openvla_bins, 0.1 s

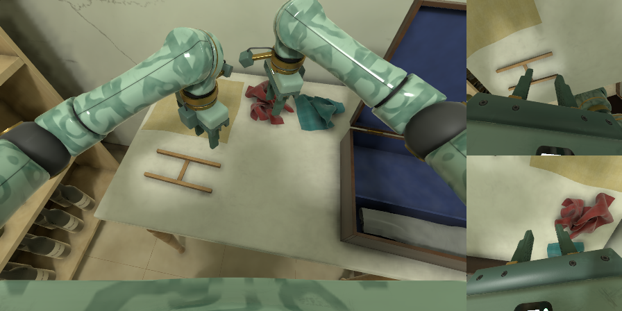R 104 -136 582, -5 47 88, -23 -86 45, 42. L -62 -45 527, 0 52 85, 69 62 -38, 42. Base. Head 0 58. Camera 566, 0 -53 -85

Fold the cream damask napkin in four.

125 131 128 128 133 133 88 120 124 132 128 134 137 88 128 128 128 128 128
